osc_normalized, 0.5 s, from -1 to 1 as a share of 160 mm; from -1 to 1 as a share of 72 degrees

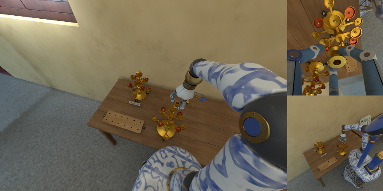R 401 157 328, -8 8 -99, -79 60 11, 29, tips 0 -34 147, 16 5 143, -17 5 143. Base. Camera 8 185 828, 57 28 -77, 44 -90 0

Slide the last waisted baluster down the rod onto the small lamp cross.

[-0.116, 0.012, -0.048, -0.006, 0.003, 0.011, 0.80, 0.000, 0.000, 0.000, 0.000, 0.000, 0.000, 0.000, 0.000, 0.000, 0.000, 0.000, 0.000]
